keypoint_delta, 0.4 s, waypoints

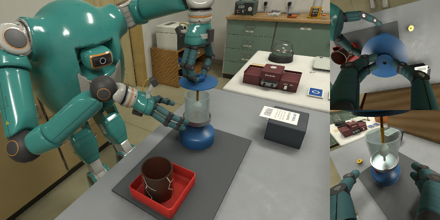R 17 368 576, 84 51 21, 24 0 -97, 116, tips 0 -67 146, 12 66 146, -12 66 146. L 85 251 593, 0 100 -1, 75 0 66, 29, tips 0 24 145, 12 -23 146, -12 -22 146. Base. Camera 500, -3 53 85, 100 5 0

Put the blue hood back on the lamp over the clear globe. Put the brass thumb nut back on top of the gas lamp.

R500500500501500496499500504t500500500i500500500m500500500 L501508502488500490510500509t500480493i500519493m500514495 B500500500
